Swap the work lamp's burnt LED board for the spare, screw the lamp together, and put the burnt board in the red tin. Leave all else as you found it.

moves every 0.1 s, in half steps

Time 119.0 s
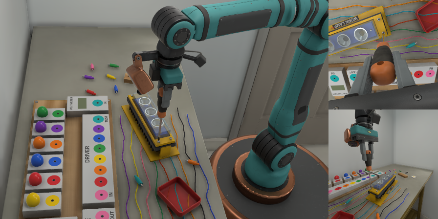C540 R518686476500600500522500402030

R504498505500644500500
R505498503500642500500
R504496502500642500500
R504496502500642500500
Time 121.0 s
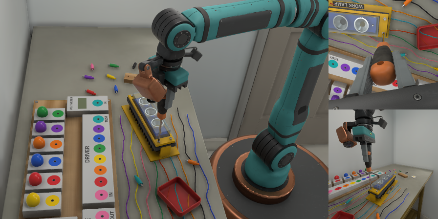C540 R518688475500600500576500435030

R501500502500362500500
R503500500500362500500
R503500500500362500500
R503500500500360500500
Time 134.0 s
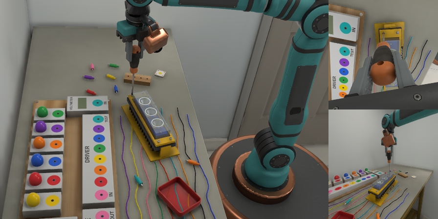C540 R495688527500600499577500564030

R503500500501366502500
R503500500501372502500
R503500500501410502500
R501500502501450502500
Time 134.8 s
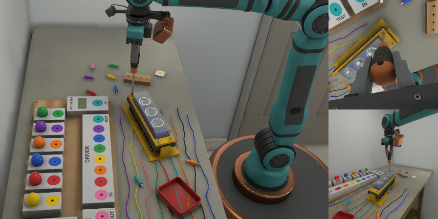C540 R495688527500600500507500600030

R503492500501518502500
R503486500501538502500
R502484499501576502500
R500488500500608500500
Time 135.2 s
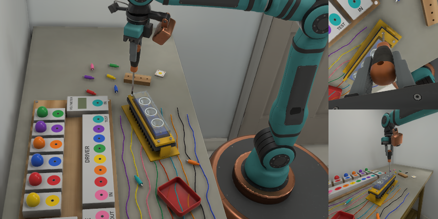C540 R495687527500600500534500594030

R500494500498630501500
R498498501498638501500
R500498500498642501500
R500498500500642500500
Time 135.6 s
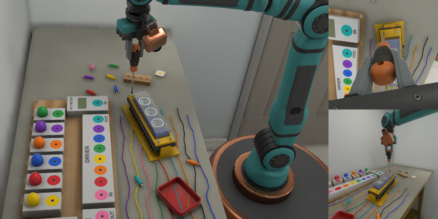C540 R494687527500600500586500551030

R501498502500642500500
R500498503500642500500
R500496503498642501500
R500496503498642501500
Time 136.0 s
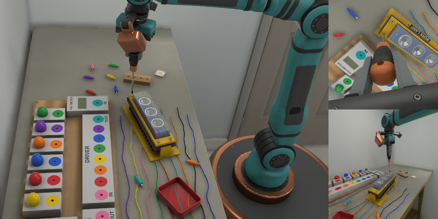C540 R494687528500600500592500461030

R503498503498642501500
R503498503500642500500
R504498502500644500500
R504498502500644500500
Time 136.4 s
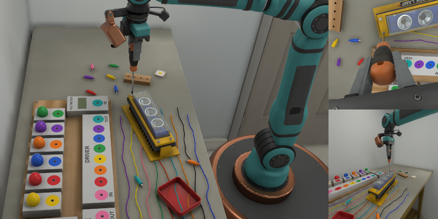C540 R494687528500600500532500405030

R504498502500642500500
R504498502500642500500
R504498502500642500500
R504498502502642499500
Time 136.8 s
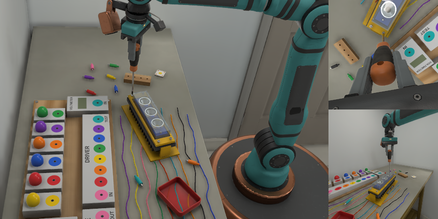C540 R494687528500600499452499412030

R506496500502642499500
R504496499502642499500
R504498499500644500500
R504498499500636500500
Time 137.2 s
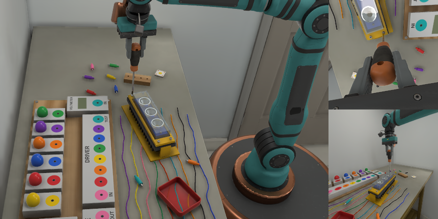C540 R495687528500600500403500477030

R504504499500604500500
R503508500
R502510499500484500500
R500504500500424500500
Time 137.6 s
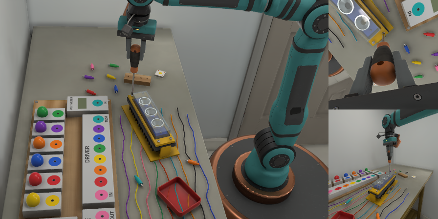C540 R495688528500600500400500502030

R501500502500384500500
R500500500500368500500
R501500502500364500500
R500500500500362500500
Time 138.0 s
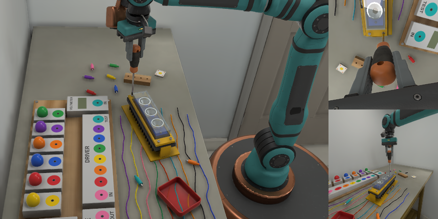C540 R495688528500600500425500434030

R500500500500362500500
R500500500500362500500
R500500500500362500500
R500500500500362500500
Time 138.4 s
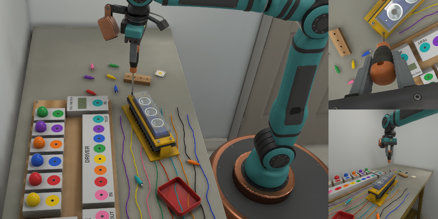C540 R494688528500600500496500400030

R502500499502362499500
R502500499502362499500
R502500499500362500500
R503500500500362500500
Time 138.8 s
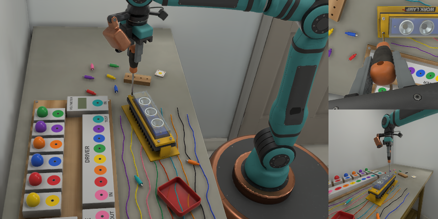C540 R494688528500600500569500427030

R503500500500362500500
R502500499502364499500
R502500499502364499500
R502500499502364499500
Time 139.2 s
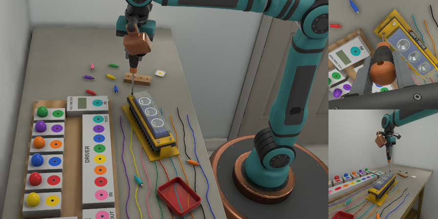C540 R494688527500600500600500498030

R503500500500364500500
R504500502501364502500
R504500502501362502500
R504500502501362502500
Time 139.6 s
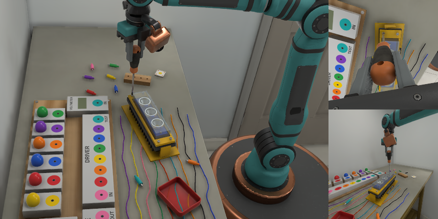C540 R495688527500600499571500571030

R503500500501364502500
R503500500501372502500
R503500500501408502500
hold
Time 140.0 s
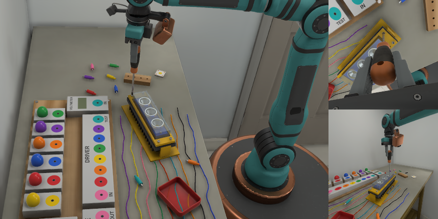C540 R495688527500600500512500599030

hold
R501500502500496500500
hold
hold
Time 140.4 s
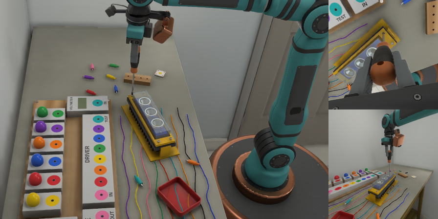C540 R495688528500600500507500600030

hold
R503492500501518502500
R502486499501538502500
R502484499501576502500
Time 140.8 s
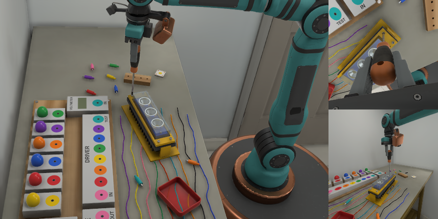C540 R495687527500600500520500598030

R502488499500608500500
R500494500500632500500
R500498500500640500500
R498498501500642500500
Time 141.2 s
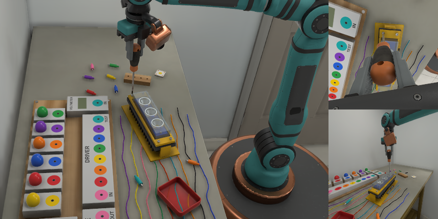C540 R495686527500600500581499559030

R500498500498642501500
R500498503498642501500
R500498503498642501500
R500496503500642500500
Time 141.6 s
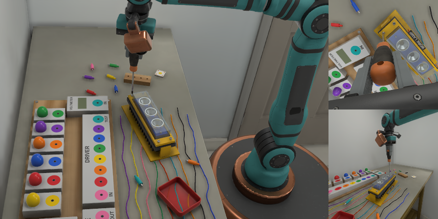C540 R494686528500600500598500480030

R501496502500642500500
R501498502500642500500
R503498503500642500500
R503498503501642502500
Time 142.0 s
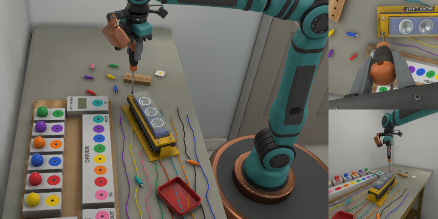C540 R494686528500600500560499420030

R504498502501642502500
R504498502501642502500
R504498502500642500500
R504498502500644500500
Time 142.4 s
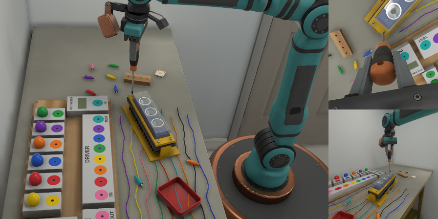C540 R494687528500600500481500402030

R504498502500644500500
R506496500500644500500
R506496500500642500500
R504498499500642500500
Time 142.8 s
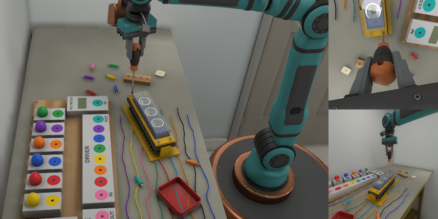C540 R495687528500600500409500457030

R504500499500636500500
R504504499500602500500
R504508499
R503508500500484500500
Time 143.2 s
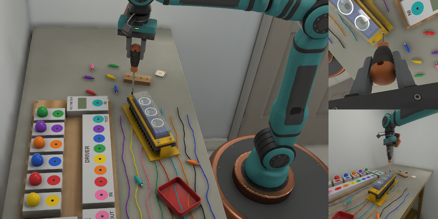C540 R495688528500600500401500510030

R500504500500424500500
R498500501500384500500
R498500501502368499500
R500500500500364500500
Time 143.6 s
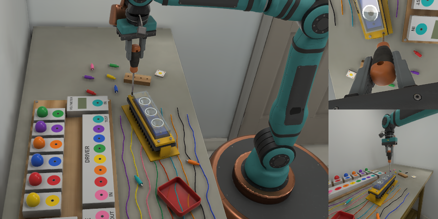C540 R495688528500600500414500449030

R500500500500362500500
R500500500500362500500
R500500500500362500500
R500500500500364500500
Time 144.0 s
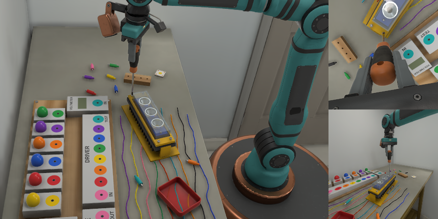C540 R494688528500600500476500403030

R502500499500364500500
R502500499500364500500
R502500499500362500500
R502500499500362500500
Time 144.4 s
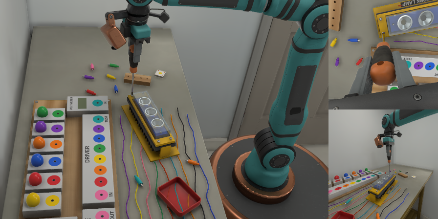C540 R494688528500600500553500415030

R502500499500362500500
R502500499502364499500
R502500499502364499500
R503500500500364500500
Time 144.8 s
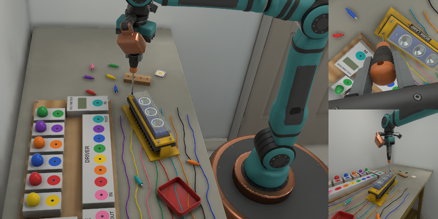C540 R494688527500600500598500478030

R503500500500364500500
R503500500500364500500
R503500500500362500500
R503500500501362502500
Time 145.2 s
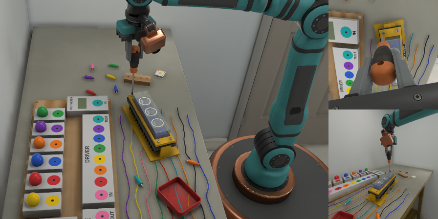C540 R494688527500600499583500555030

R504500502501364502500
R504500502501364502500
R503500500501372502500
R503500500501408502500
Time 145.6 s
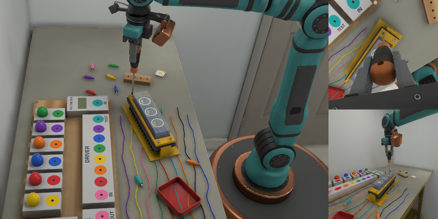C540 R495688527500600500521500598030

R503500500501450502500
hold
R501500502500496500500
hold
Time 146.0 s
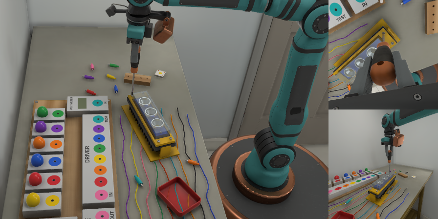C540 R495688527500600500507500600030

hold
R503492500500518500500
R502486499501538502500
R502484499501576502500
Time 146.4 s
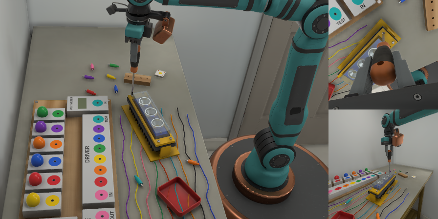C540 R495687527500600500520500598030

R502488499500608500500
R500494500500630500500
R498498501500640500500
R498498501498642501500
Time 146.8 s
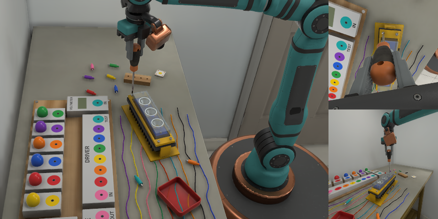C540 R494686527500600500581499559030

R498498501498642501500
R500496503498642501500
R501498502500642500500
R501498502500642500500
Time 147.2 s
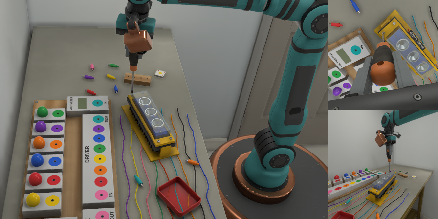C540 R494686528500600500598500480030

R501498502500642500500
R501498502500642500500
R503498503500642500500
R503498503501642502500
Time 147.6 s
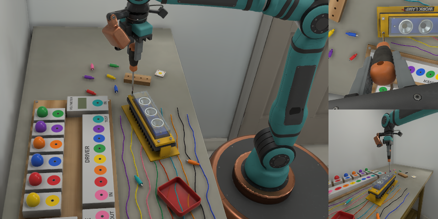C540 R494686528500600500560499420030

R503498503501642502500
R504496502501644502500
R504496502500644500500
R504498502500644500500
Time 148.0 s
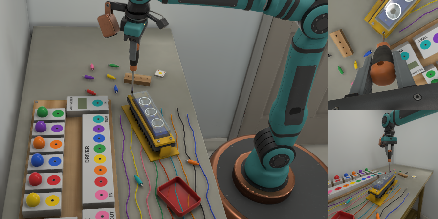C540 R494686528500600500470500404030

R504498502500642500500
R506498500500642500500
R506498500500642500500
R504498499500642500500
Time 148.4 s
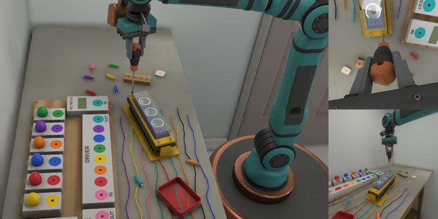C540 R495687528500600500410500457030

R504498499500636500500
R504504499502604499500
R504508499
R503508500500484500500
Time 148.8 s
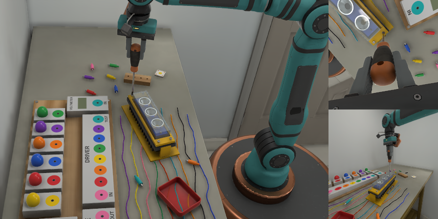C540 R495688528500600500401500511030

R500504500500424500500
R500500503500382500500
R498500501500368500500
R500500500500364500500
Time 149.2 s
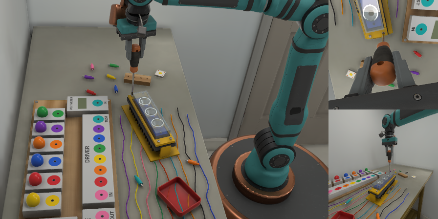C540 R495688528500600500414500449030

R500500500500364500500
R500500500500364500500
R500500500500364500500
R500500500500362500500
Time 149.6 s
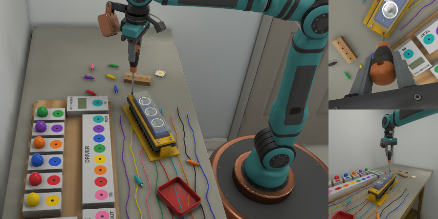C540 R494688528500600500476500403030

R502500499500362500500
R502500499500364500500
R502500499500364500500
R502500499500364500500
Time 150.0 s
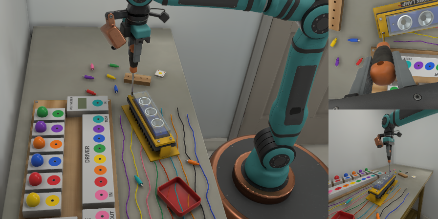C540 R494688528500600500553500415030

R502500499502362499500
R502500499502364499500
R503500500502364499500
R503500500500364500500
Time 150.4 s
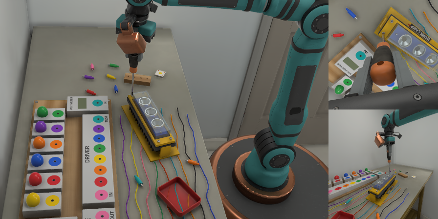C540 R494688527500600500595500469030

R503500500500362500500
R503500500500364500500
R503500500501364502500
R503500500501364502500
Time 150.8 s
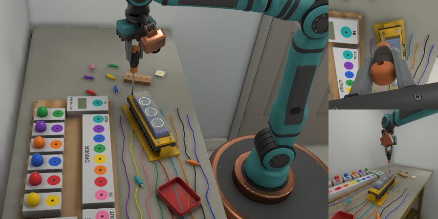C540 R495688527500600499584500555030

R503500500501364502500
R503500500501364502500
R504500502501370502500
R504500502501408502500
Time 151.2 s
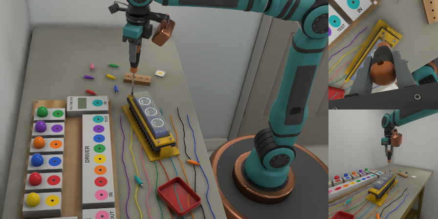C540 R495688527500600500521500598030

R503500500500450500500
hold
hold
hold
hold
